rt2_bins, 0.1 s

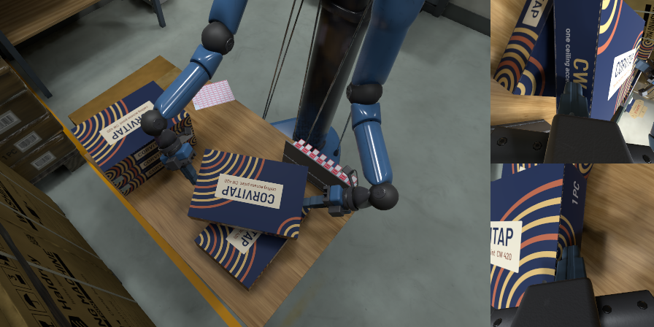R 603 0 806, -2 60 -80, 61 -63 -48, 0. L 413 309 803, 44 -68 -58, 31 -50 81, 0. Base. Camera 807 444 1694, -35 -36 -86, -70 71 -1

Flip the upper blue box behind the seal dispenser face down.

0 126 121 133 129 139 126 255 130 124 133 114 131 125 255 128 128 128
